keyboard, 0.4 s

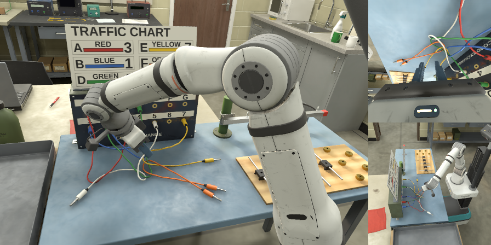R -80 477 616, 40 85 35, -65 0 76, 27. Base. Camera 1464, 4 52 85, 100 -8 0

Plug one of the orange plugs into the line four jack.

> d63 f11 s11 k1 e25 j1
